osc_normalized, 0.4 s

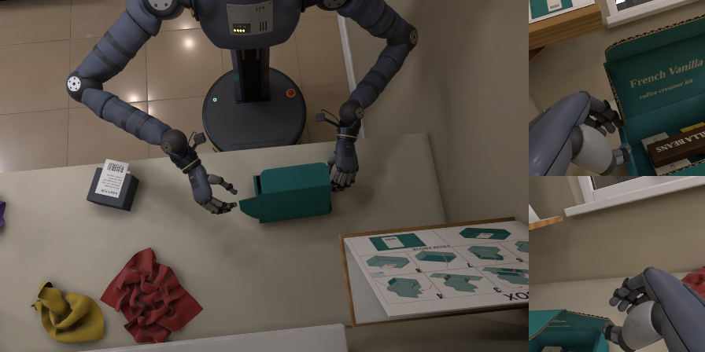R 585 -98 193, 26 76 -60, 96 -17 20, 24, tips 15 27 124, 21 66 126, 4 66 125, -12 67 122, -27 69 109. L 542 197 97, 50 -39 -77, -86 -9 -51, 25, tips 17 -30 123, 21 -70 125, 4 -70 125, -12 -71 121, -27 -73 109. Base. Camera 800 -30 1279, -24 2 -97, 10 100 0

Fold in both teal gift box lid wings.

[0.035, 0.070, -0.054, 0.000, 0.000, 0.000, 0.70, -0.001, 0.033, 0.000, 0.000, -0.041, -0.003, 0.000, -0.028, -0.001, 0.000, -0.035, 0.000, 0.000, -0.032, 0.000, 0.000, -0.002, -0.001, 0.012, -0.004, -0.064, 0.03, -0.012, 0.038, -0.006, 0.004, 0.003, 0.007, 0.000, 0.000, 0.000, 0.000, 0.000, 0.000, 0.000, 0.000, 0.000, 0.000, 0.000, 0.000]
